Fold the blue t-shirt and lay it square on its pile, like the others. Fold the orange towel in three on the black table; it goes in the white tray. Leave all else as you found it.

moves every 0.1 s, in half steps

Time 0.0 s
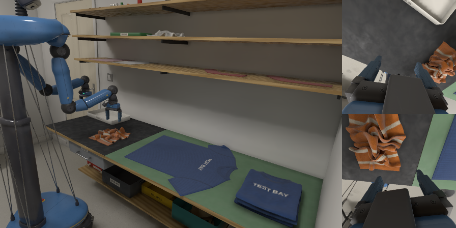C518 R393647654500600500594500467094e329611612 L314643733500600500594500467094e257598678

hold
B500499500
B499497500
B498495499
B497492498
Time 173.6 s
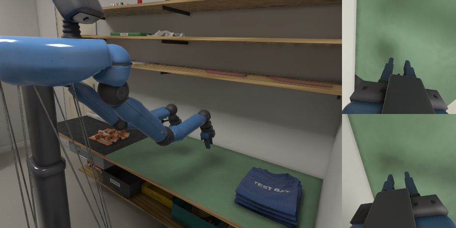C518 R564654569527592528455537419032e488610499 L517654595527592527455537419031e424614552

B479554509
B479555509
B479556509
B478557509
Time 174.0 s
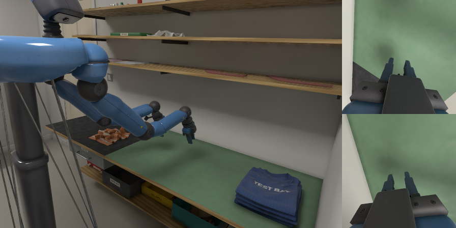C518 R533654587526592528458537417032e463610513 L486654611526592528458537417031e398614565

B478557509
B478557509
B478557509
B478556509
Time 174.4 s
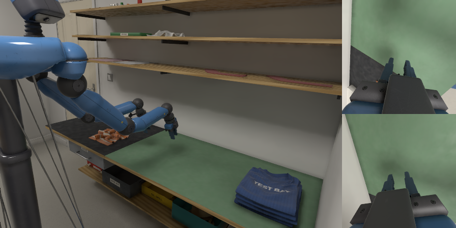C518 R505654603525592529460537416032e437610527 L457654626525592529460537416031e370614576

B478555509
B479554509
B480553509
B480552509
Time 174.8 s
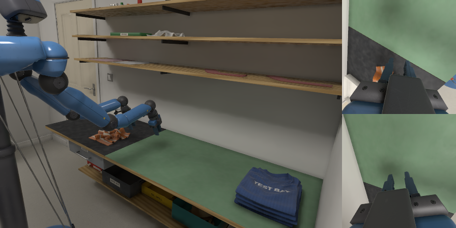C518 R478654617524592530463537415032e412610539 L429654638525592530463537415031e344614586

B481550508
B482547507
B483545507
B483543507
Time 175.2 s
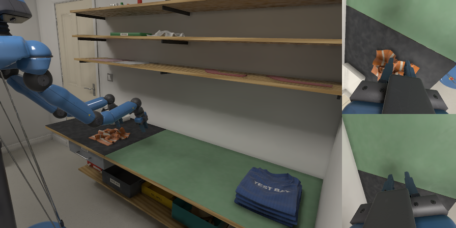C518 R453654629524592530465537414032e389610549 L404654649524592530465537414031e320614595

B485540507
B486537506
B487533505
B488530505
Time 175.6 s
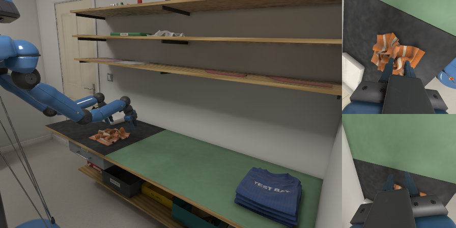C518 R434654637523592531466537413032e372610556 L384654657523592531466537413031e301614601

B490527505
B491524504
B492520503
B494516502
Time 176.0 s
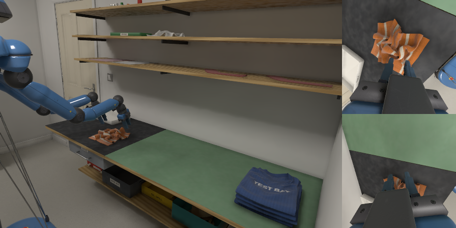C518 R422654642523592531467537413032e360610561 L372654661523592531467537413031e289614605

B496512502
B497509502
B498505501
hold
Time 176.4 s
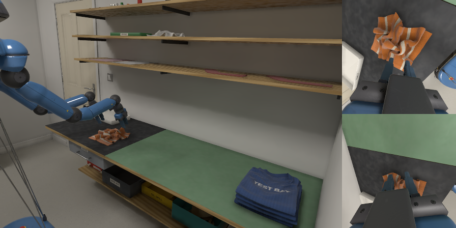C518 R416654645523592531468537413032e356610563 L366654664523592531468537413031e285614607

hold
R486504497497504503500 L492504501497502503503
R471510497492506508503 L478510505492504506500
R458512498491508508500 L469512509491504508500
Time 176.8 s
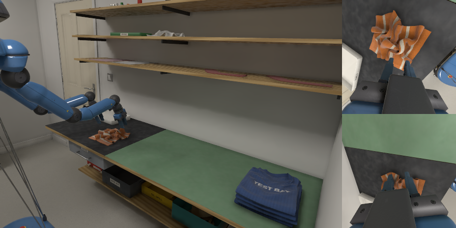C518 R414655644521594528465534413032e355610563 L365655664521594528466534412034e284614607

R452512499489510509504 L463514511489504509500
R448516496488510512500 L465514510487506510500
R448516496488510512500 L465514510488506512504
R450516495489512511500 L466514508489506511500
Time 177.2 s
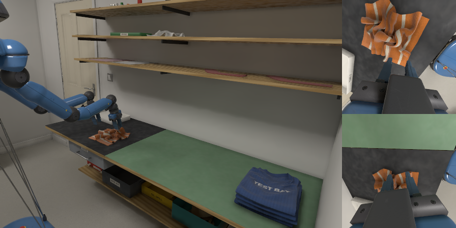C518 R404658644516597520457524413036e351610566 L358658666515597520460524411038e283613611

R451516497489512511504 L465514509489506509500
R450516495488510512500 L465516509487506510500
R448514496488510512500 L463514511488506512503
R449514498488510512500 L465514509488506512500
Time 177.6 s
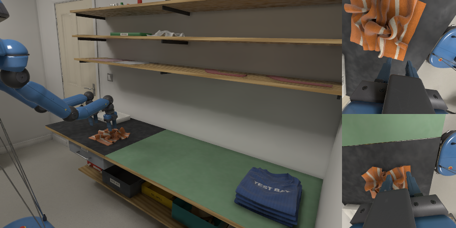C518 R391662643508599508447511416040e348609568 L349662668507599509454511412041e281612615

R452512499489510511500 L466514508489504509500
R457512496491510510500 L471512508491504508500
R465510495492508508503 L475508507492504508500
R480504498495504504500 L486504502495502504500
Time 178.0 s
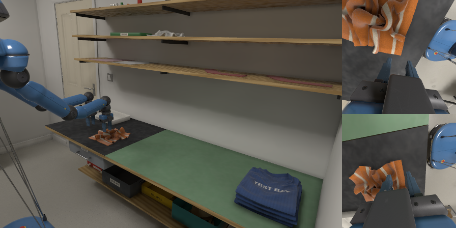C518 R382665642501600501440501420040e346608570 L342665670501600501451501413041e281610618

L496500500
hold
hold
hold
hold
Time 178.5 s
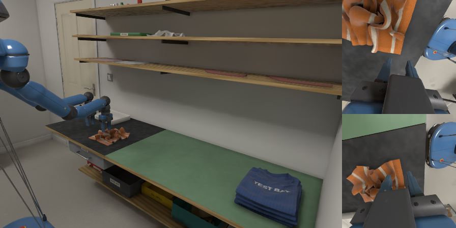C518 R381665642500600500440500420043e346608570 L342665670500600500450500413041e281610618

R500500500
L500502500
R500510500e500510500 L500510500e500510500
R500526500e500526500 L500524500e500526500
R500540500e500538500 L499540498e500538500
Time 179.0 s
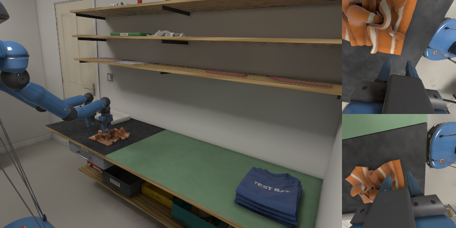C518 R381668642500600500440500420043e346611571 L342668670500600500450500413041e281613618

R500546500e500540500 L500548500e500540500
R500546500e500540500 L500546500e500538500
R500540500e500538500 L500540500e500538500
R499528498e500538500 L499528498e500538500
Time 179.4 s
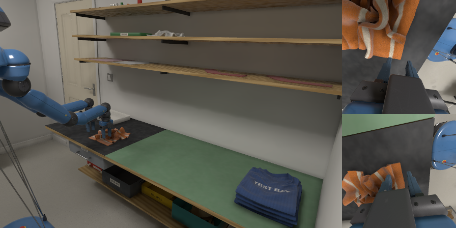C518 R381679643500600500440500420043e346620571 L342679670500600500450500413041e281622618

R499512498e500528500 L499512498e500526500
hold
hold
hold
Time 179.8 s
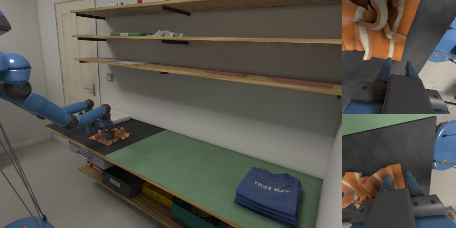C518 R381680642500600500440500420043e346623570 L342680670500600500450500413041e281625618

hold
R499508498 L499508498
R497514499 L497514499
R497518497 L497518497
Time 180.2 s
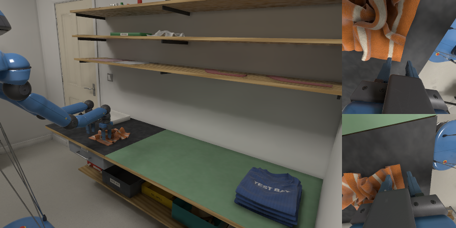C518 R381682642500600500440500420043e346623570 L341682670500600500450500413041e280625618

R497520497 L497522497
R497522497 L497522497
R497522499 L497520499
R499522498 L497522499
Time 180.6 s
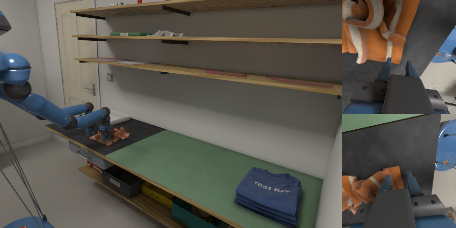C518 R380687642500600500440500420043e345624570 L341687669500600500450500413041e280626618

R500522500 L500524500
R500522500 L500522500
R500522500 L500520500
R499520498 L500518500
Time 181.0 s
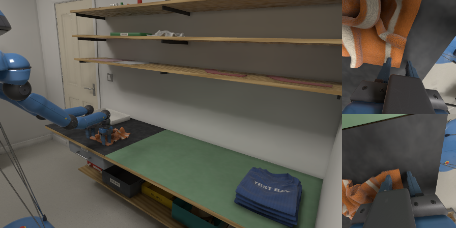C518 R380692642500600500440500420043e345623570 L341692669500600500450500413041e280626618

R500516500 L500516500
R499512498
R499512498498500501500
hold
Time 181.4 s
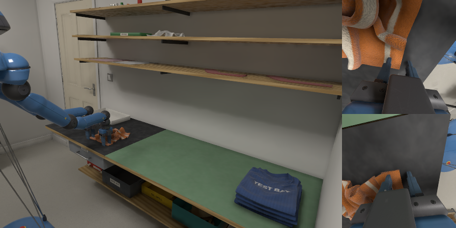C518 R380693642501600501440501420042e346623570 L341693669501600501450501413041e280626618

hold
R499510498502500499496 L500506500500500500497
R499508498507500495493 L500504500502500499500
R500508500505500496500 L500504500504500498494
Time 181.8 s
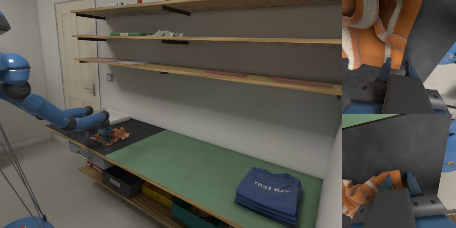C518 R380693642503600504440505420043e344626568 L341693670501600502451502413041e279627617

R501506502 L501504502502500499490
R503506501500500500500 L502504504
R503506501500500500492 L502504504500500500497
R501506502501500497500 L502504504
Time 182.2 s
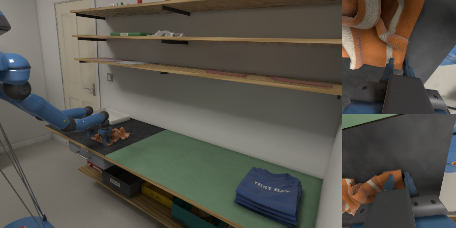C518 R381693643504600506440507420028e344627568 L341693670502600503451504413028e279627617

R500506500501500497496 L502504504502500499495
R501506502502498499500
R503504503502500499497 L502504504500502500496
R503502503502500499496
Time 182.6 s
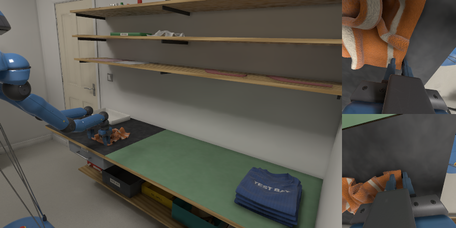C518 R381693643506600508440510420021e343627567 L341693671503600504451505413021e279627617

R503502503502500499495 L502504504502500499495
L504504505
R504502505501500497496 L502504506502500499495
L503504507
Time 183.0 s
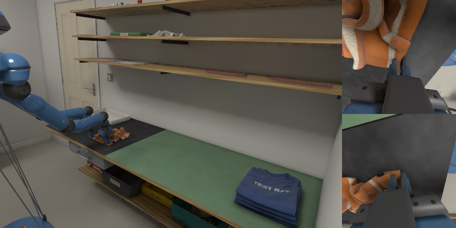C518 R382693643507599509440512420015e343628566 L342693671503600505450506414013e279627617

R504502505500500500495 L502504506500500500497
R505502507 L502504506
R505502507500500500497 L502504506500500500497
R502502506 L502504506
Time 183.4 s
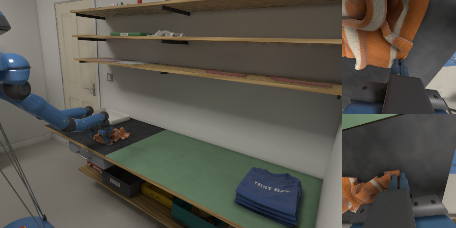C518 R382693644507599509440511420009e344627567 L342693672504600505450506414005e280626618

R502502506502500499496 L502504504500500500497
R505502507 L502504506
R505506507 L503504507
R506506508 L503504507
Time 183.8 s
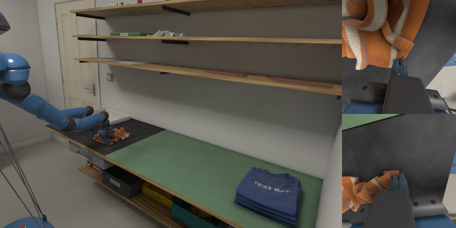C518 R383693644507599509440512421006e344626568 L343693673504600505450506414003e280625618

L503504507
R504506505500500500490
hold
R502508504
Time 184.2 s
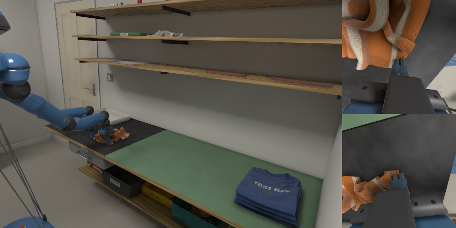C518 R383692645507599509440512421004e344626568 L343693673504600505450506414003e281624619

hold
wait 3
R501496502502500499500 L502490506503500497500
R503484501505500496500 L502476506507502495500
R501474497505502496500 L500468504508504494500
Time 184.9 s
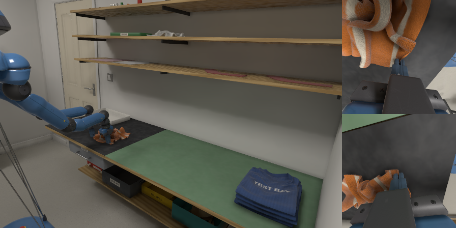C518 R383690645509599511441514421003e343627567 L343691674506600507450509414003e279627617

R500462496507502495500 L499460503510506493500
R499452494508502494500 L498454501512506493500
R499452492510502493500 L498450501514506492500
R502452495511500491500 L497450503514506492500
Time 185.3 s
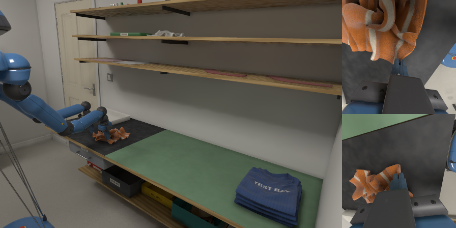C518 R383681644513598517440522423003e341632562 L343681674512598516447520418003e275632614

R504452494511500491500 L495454504514506492500
R504452494513500490500 L495454504515508489500
R504452494512500488500 L495452504515508489500
R501452493512500488500 L493450503516506491500
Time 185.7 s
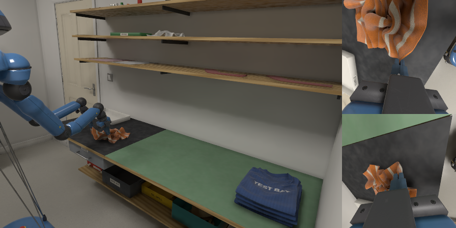C518 R384672643520595525442532425003e339636558 L342671675519595525445531423003e271636610

R501450493513500490500 L494452502516506491500
R501452493513500490500 L494452501515504489500
R502452495513500490500 L494450501515500489500
R502452495513500490500 L494452501513500490500
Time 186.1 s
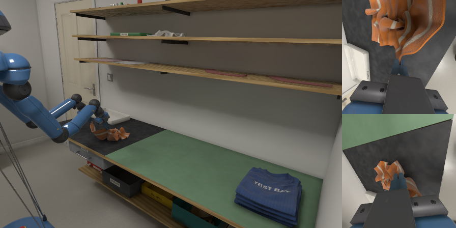C518 R385659641528589536446545429003e337639554 L340659676528589536445546430003e268639607

R501450493513500490500 L496452500511500491500
R501450493513500490500 L494452501513500490500
R501452493513500490500 L493452499513500490500
R499454494511500491500 L493454499511500491500
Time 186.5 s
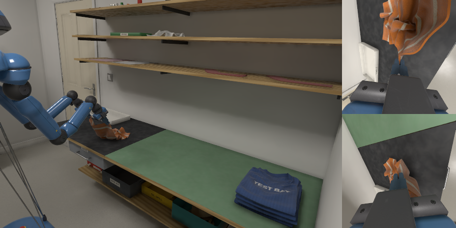C518 R385649640533584543449555434003e336640551 L339650676534584543449555434003e266640605

R500456496509500492500 L495456498511500491500
R500464496509500492500 L495462498510500493500
R500470496508500494500 L496470500508500494500
R501482497505500496500 L497484499
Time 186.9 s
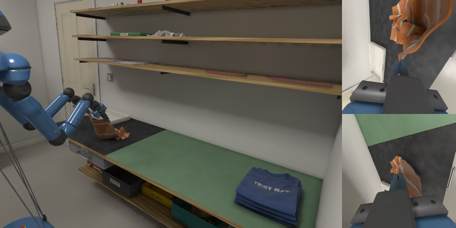C518 R385641639538578550452563438003e335641550 L338640675538578550452563439003e265641604

hold
hold
hold
hold
R498500501
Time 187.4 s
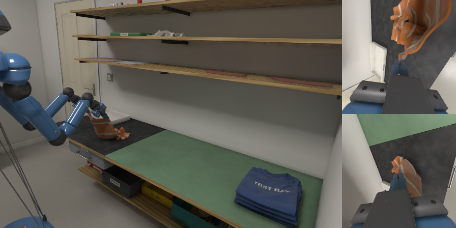C518 R385639639539577551453564439003e335641550 L338639675539577551453564439003e265641604

hold
hold
hold
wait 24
R499484498506500498500 L496484502505500496500
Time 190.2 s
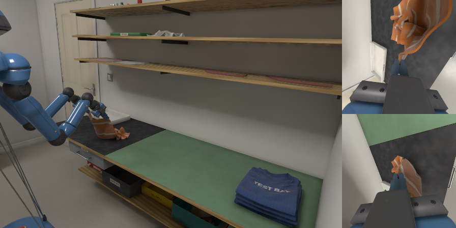C518 R385639639539577551453564439003e335641550 L338639675539577551453564440003e265641604

R500470496508500494500 L494470502508500494500
R501462493509500492500 L494460501510500493500
R501458493511500491500 L493456499511500491500
R501452493511500491500 L493452499513500490500
